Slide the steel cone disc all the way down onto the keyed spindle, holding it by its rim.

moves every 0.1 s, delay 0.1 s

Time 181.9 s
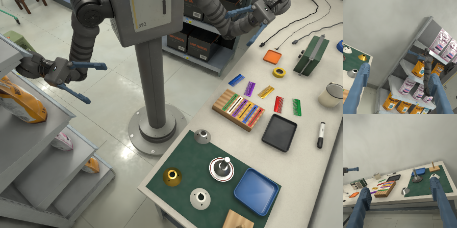C556 R433633372595507470469521407124e374691446 L561621429423507437440459569124e581680515

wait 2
L498498499499501500500
L496496498497501501500e500501498
L493492495495502502500e499501497
L490488494493503504500e499502496
L488484492490504506500e499502494
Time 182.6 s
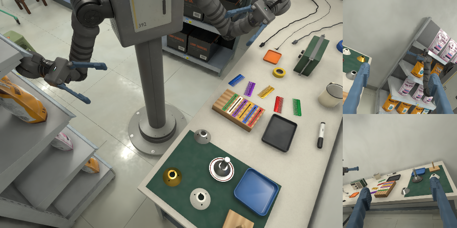C556 R433633372595507470469521407124e374691446 L560620429422505438441460570124e581680515

L485480491488505508500e498503492
L483476489486506509500e498503490
L482471488485506512500e497504488
L482467487484506514500e497504487
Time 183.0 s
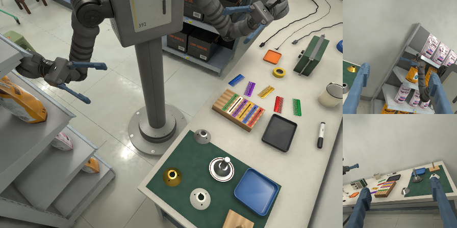C556 R433633372595507470469521407124e374691446 L556614426419492442448465578124e581681513

L483463486484506518500e496505486
L485460484484505521500e495505484
L488458482485504524500e494506483
L492458479487503527500e494506482
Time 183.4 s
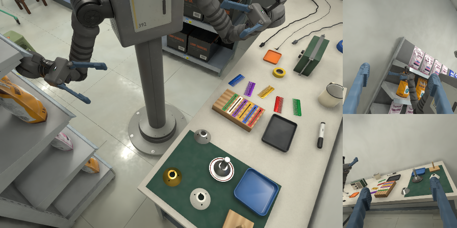C556 R433633372595507470469521407124e374691446 L550603422418469451459471587124e581682508

L497460474490502529500e493506481
L501463468494501532500e493506480
L504469461499500533500e492506479
L505478452505499534500e491505479
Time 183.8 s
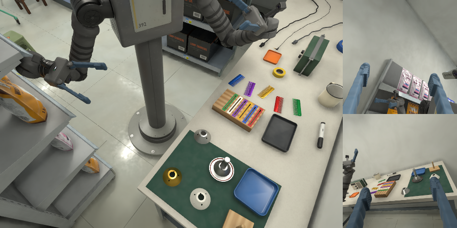C556 R433633372595507470469521407124e374691446 L548590414430441460471472592124e579683502

L505490443511499534500e491505479
L501504433517498532500e491504478
L493519424524498529500e491503478
L483534418529498524500e492502476
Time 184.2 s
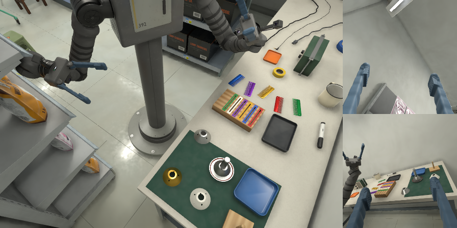C556 R433633372595507470469521407124e374691446 L549584398455423455483457589124e577684495

L472549415534498518500e493500475
L462562416537498511500
L454572421539498503500
L450578428539497496500e500492470
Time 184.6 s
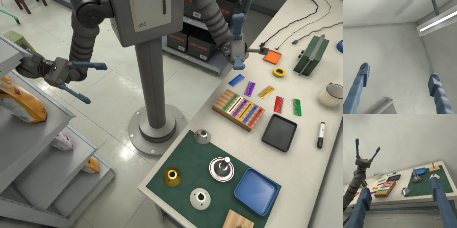C556 R433633372595507470469521407124e374691446 L543596372473433430495429570124e574685487

L451581437538496489500e501490468
L454583446537495483500e502487466
L459583455535495477500e504484465
L466581464533494473500
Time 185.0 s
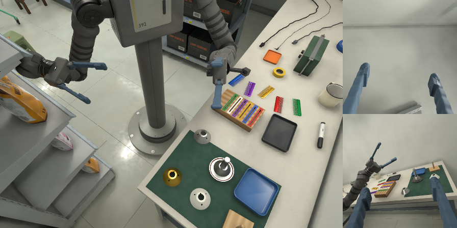C556 R433633372595507470469521407124e374691446 L528621351473468409487408537124e573683477

L474578472531494471500
L482573481529494469500
L491568487527495468500
L498562493525495467500
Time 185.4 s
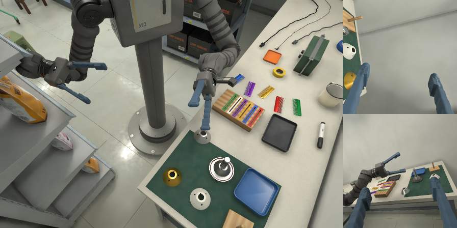C556 R433633372595507470469521407124e374691446 L518645340476507403459409503124e574677467

L505556498523496466500
L509549502521496467500
L514542505519496467500e501480475
L518535507517496469500e501480477
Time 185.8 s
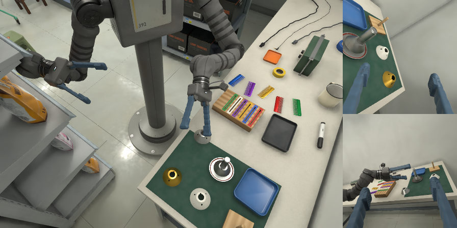C556 R433633372595507470469521407124e374691446 L518664339489538408430432480124e576671458

L520528508515497470500e501480479
L521522508514497472500e500482481
L521517507513498474500e499484482
L520511507511498477500e499485484
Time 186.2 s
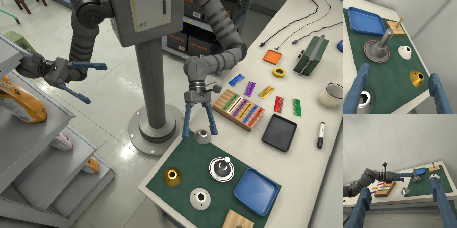C556 R433633372595507470469521407124e374691446 L524674341508553416413462468124e576665451

L519508506509498479500e499487487
L517505506508498482500e499489489
L514503505506498485500e499491491
L511501504505499489500
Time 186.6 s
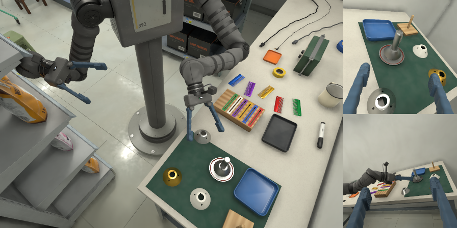C556 R433633372595507470469521407124e374691446 L530677343523558422408488464124e576661447

L508501502503499492500
L505500501
hold
hold
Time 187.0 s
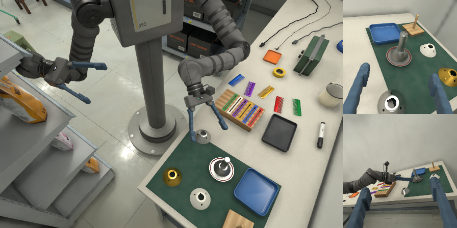C556 R433633372595507470469521407124e374691446 L533678344530559425407499462124e576659445

hold
L501507499501500500460
L501514498502500500460
L502523497502500501460
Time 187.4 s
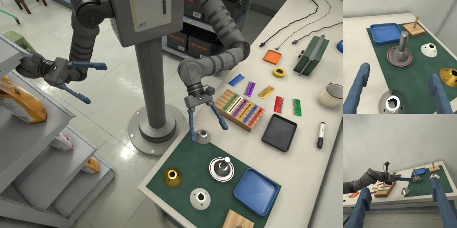C556 R433633372595507470469521407124e374691446 L534678344531559425407500462124e576659445

L502528497503500501500
L503532497503500501460
L503532497503501501460
L501531498504501502460
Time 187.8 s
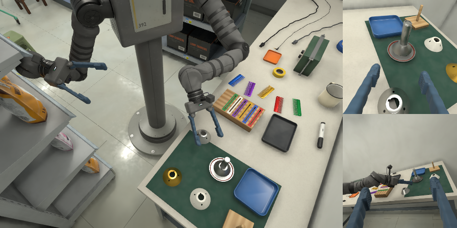C556 R433633372595507470469521407124e374691446 L534687343530561427408500462084e575660446

L500527501504500502460
L498519506504500502460
L495511511502500501460
L494505517501500501478
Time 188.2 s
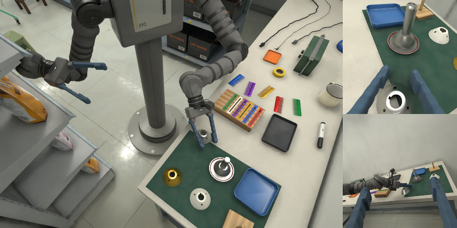C556 R433633372595507470469521407124e374691446 L534695343529565430407500462044e575662447

L492503521
L490501524
L489501526
L489501527
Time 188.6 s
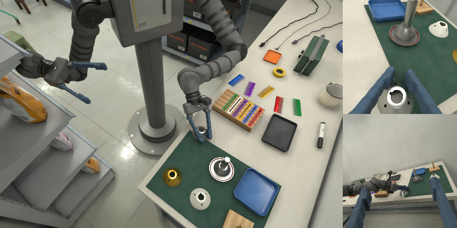C556 R433633372595507470469521407124e374691446 L532696350528565430407499462022e575664450

L489501527
L489501527
L490501526
L491501522
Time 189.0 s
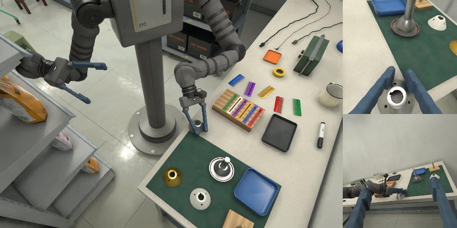C556 R433633372595507470469521407124e374691446 L528696358528565430407499462022e575668454

L493500518
L494501514
L495501512
L496500511
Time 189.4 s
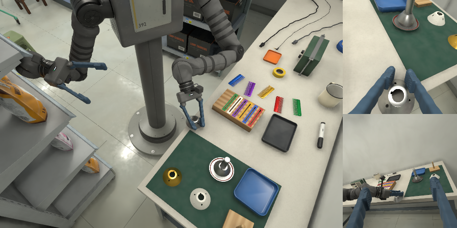C556 R433633372595507470469521407124e374691446 L526696364528565430407499462022e575671456

L496500510
L497500507
hold
L499500502
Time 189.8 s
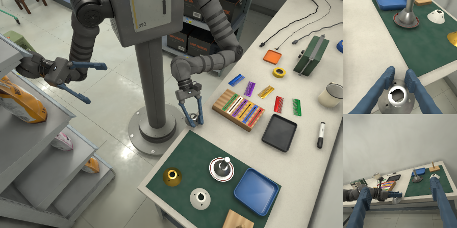C556 R433633372595507470469521407124e374691446 L525696367528565430407500462022e574672458

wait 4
L500500501
hold
L500500501500500500540
L500501500500500500540
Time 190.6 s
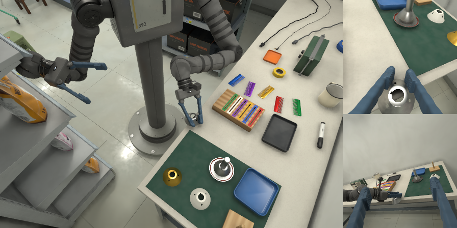C556 R433633372595507470469521407124e374691446 L524696368528565430407500462022e574673458

L500501500500500500540
L500500500500500500540
L500500500500500500530
hold
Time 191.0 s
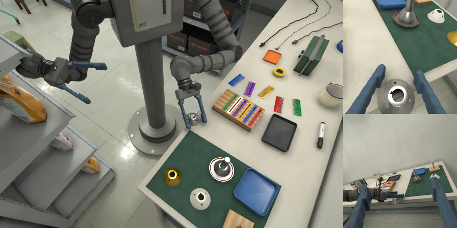C556 R433633372595507470469521407124e374691446 L524696368528565430407500462062e574673458

hold
hold
L499500501500500499500
L498498504496498498500
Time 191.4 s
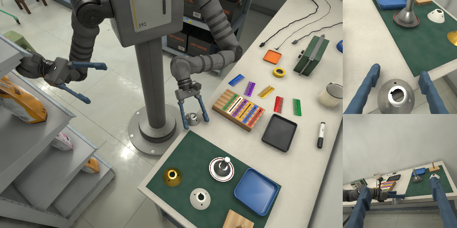C556 R433633372595507470469521407124e374691446 L524696368528565430407500462084e574673458

L497497509491496496500
L496497513487492493500
L495497516484489492500
L494497516483486491500
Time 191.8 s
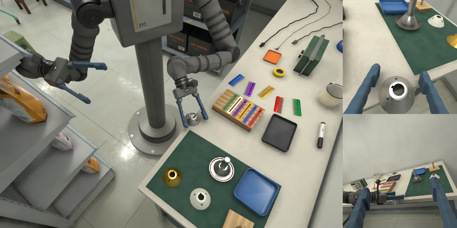C556 R433633372595507470469521407124e374691446 L524696370535558426409500458084e572675460

L494498516483484491500
L493498514485482490500
L493499513487480490500
L492499512489479491500
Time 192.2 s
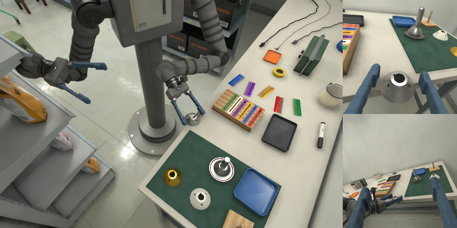C556 R433633372595507470469521407124e374691446 L522695375553540425418500442084e561684463

L491500511490478492500
L491502509492480493500
L492506508494482494500
L495511505497488496500
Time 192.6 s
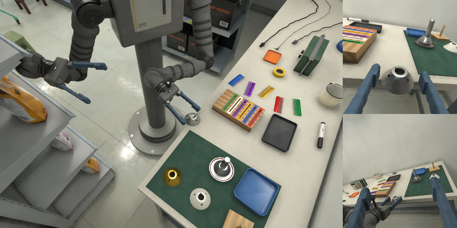C556 R433633372595507470469521407124e374691446 L519695378572528436433500425084e543691465

L498514502498493497496
L501512499
L504507497
hold
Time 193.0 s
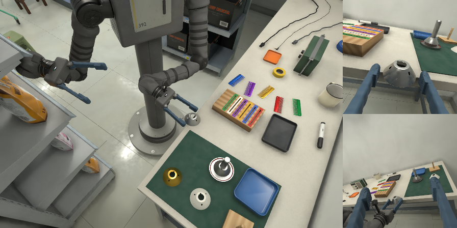C556 R433633372595507470469521407124e374691446 L519699379578524442440500420084e534693466

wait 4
L501501499500500500495
hold
hold
L501501500
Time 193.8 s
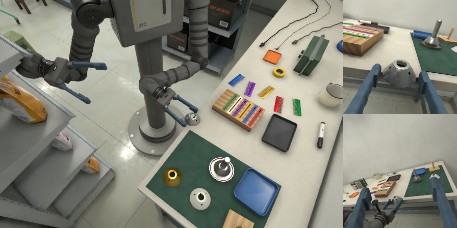C556 R433633372595507470469521407124e374691446 L519699378578524442440500420080e535693466

Le504498497
hold
L502501500500500500497
hold
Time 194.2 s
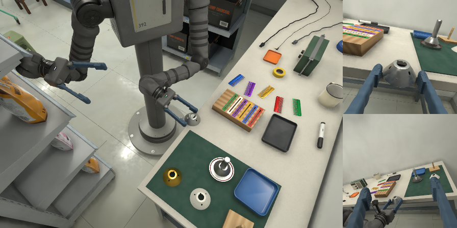C556 R433633372595507470469521407124e374691446 L519699378578524442440500420075e535693465

hold
hold
L501501499501500501497
L501501499501500501497
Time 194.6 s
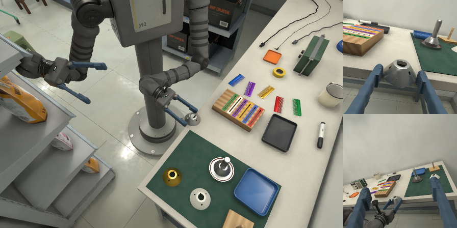C556 R433633372595507470469521407124e374691446 L519699379578524442440500420072e536692465

hold
L501501499500500500500
hold
L501501499500500500492
hold
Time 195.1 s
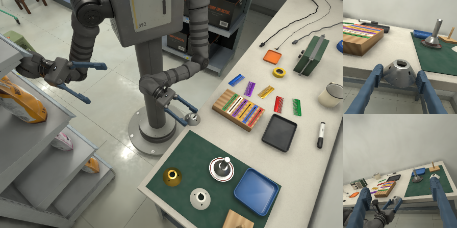C556 R433633372595507470469521407124e374691446 L519700378578524442440500420071e535692465

hold
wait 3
L501495500
L500489500
L501479497500502500500
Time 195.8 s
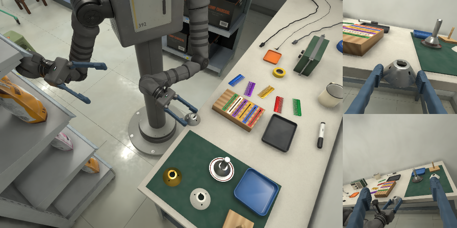C556 R433633372595507470469521407124e374691446 L519699378578524442440500420071e535692465

L502474493500506500500
L506474486499512500500
L510477479499518499500
L511480474499522499500
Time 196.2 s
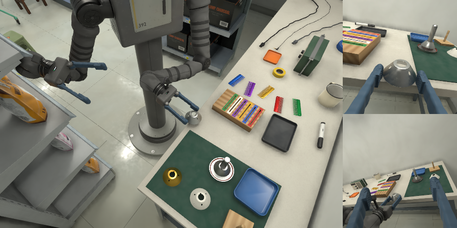C556 R433633372595507470469521407124e374691446 L520692377574525438436500423071e539691463

L512481472500524499500
L512482472500524500500
L513483472501525500500e572446481
L513484472500525500500
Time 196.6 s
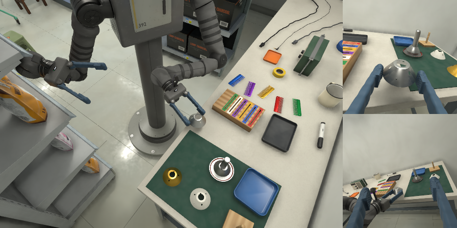C556 R433633372595507470469521407124e374691446 L523686368557523421419500441071e560681457

L513484472501525500500
L513484473501525500500
L512484473501524501500
L512485475501524501500
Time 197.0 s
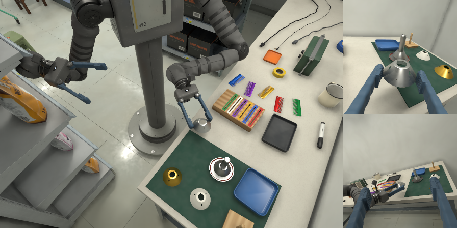C556 R433633372595507470469521407124e374691446 L527681359535523409407500464071e581662453

L511485476500523500500
L511486477500522500500
L510486478500522500500
L510486478500521500500
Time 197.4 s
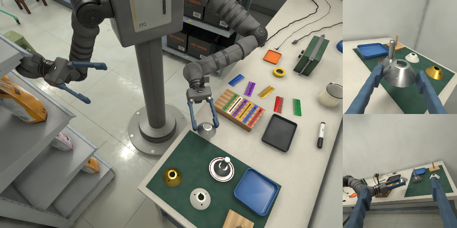C556 R433633372595507470469521407124e374691446 L531677351511523403401500488071e595644454

L510486479500521500500e521455510
L510486479500520500500e517460509
L510487479501520500500e514467509
L510488480501520500500e511475509
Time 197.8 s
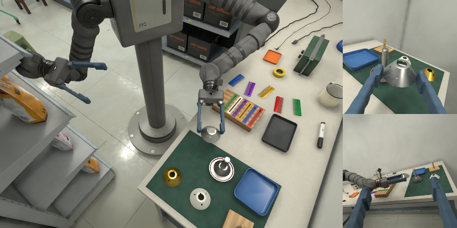C556 R433633372595507470469521407124e374691446 L534672345490522403401500511071e602630457

L509488480500520500500
L509490480500519500500
L509492480500518500500
L509493481500517500500
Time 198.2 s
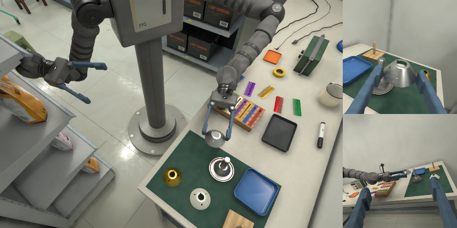C556 R433633372595507470469521407124e374691446 L537669338470523407405500531071e604624460

L509495482501516500500
L510497481501516500500
L510499481501515500500
L511501480500515500500
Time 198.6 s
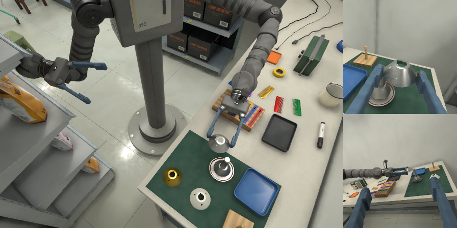C556 R433633372595507470469521407124e374691446 L539666332453523415412500548071e604629460

L510501479500515500500
L510502478500515500500
L509503478500515501500
L508507481500513501500
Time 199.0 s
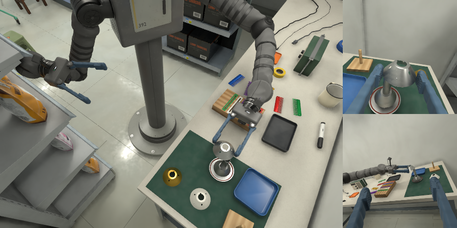C556 R433633372595507470469521407124e374691446 L543667325440524424422501562071e598639456

L506512484500510501500
L504517490500507500500
L502520495
L501521498
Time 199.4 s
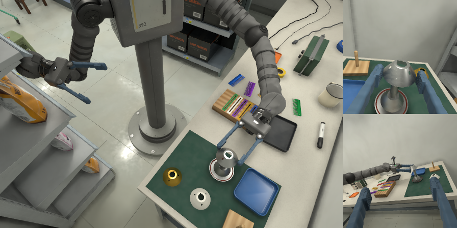C556 R433633372595507470469521407124e374691446 L545670319430523432430500572071e589641446

L500519499
L500513500
L500508500
hold
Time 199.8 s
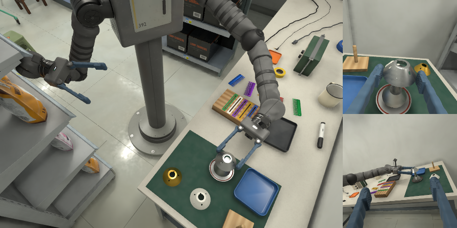C556 R433633372595507470469521407124e374691446 L545676319429524433431500573071e586644444

hold
hold
hold
L501500499
L502501499
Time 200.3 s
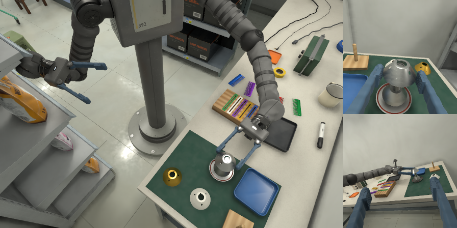C556 R433633372595507470469521407124e374691446 L545677319429524433431500573071e586644444

L502503499500500499500
L501505500
L500506500
L500506500501500500529
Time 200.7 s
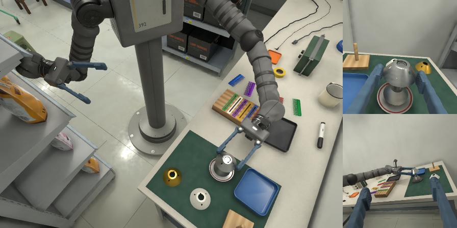C556 R433633372595507470469521407124e374691446 L546677319430524433431501573071e586644444

hold
L500502500
hold
hold
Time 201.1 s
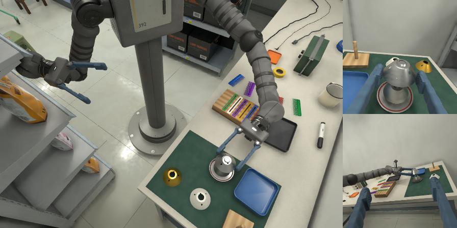C556 R433633372595507470469521407124e374691446 L546679319430524433431500573076e585645443

hold
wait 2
L500501499501496500500
L499501499502491500500
L499501499503485501500
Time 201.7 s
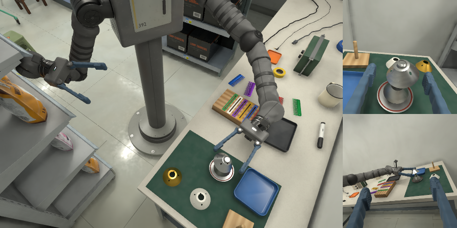C556 R433633372595507470469521407124e374691446 L546679318430525433431500572100e585645444

L499500498504481501500
L499500498505478501500
L499499498505478502500
L498498499505478502500
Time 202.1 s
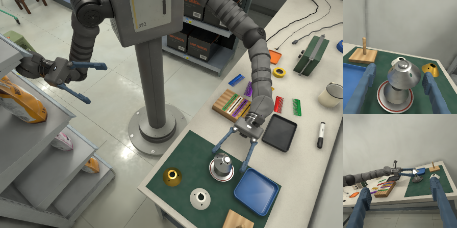C556 R433633372595507470469521407124e374691446 L545679318443528423419497558100e591645450

L498498499505479502500
L499498499505480502500
L501499499506480502500
L504500499506479502500e489436472
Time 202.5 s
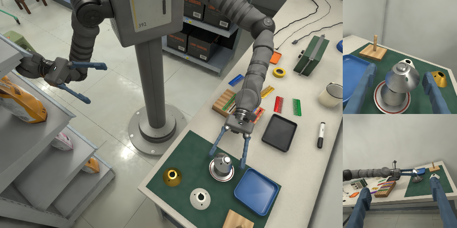C556 R433633372595507470469521407124e374691446 L544679317461531413408492538100e595631448

L505501499507478502500e482443471
L505502499508477501500e478452472
L504502499509477501500e474458472
L502502499509477501500
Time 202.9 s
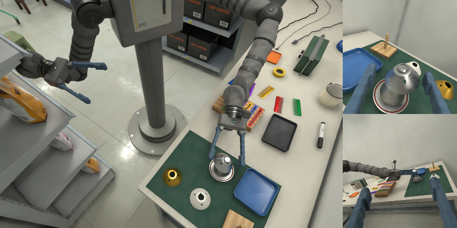C556 R433633372595507470469521407124e374691446 L545679317480536409402487516100e591613440

L501501499509477502500e472474476
L500501499509477503500e474483479
L499501500510477503500e473486479
L498501500510477503500
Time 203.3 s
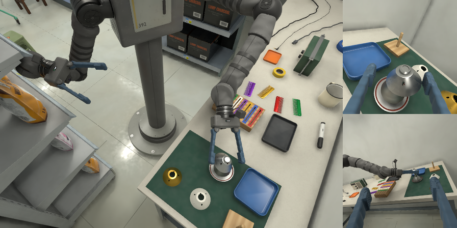C556 R433633372595507470469521407124e374691446 L545679316502544410402484490100e584604432

L498501499510478503500
L498501500510478504500
L499501500510478504500
L499501500510478505500
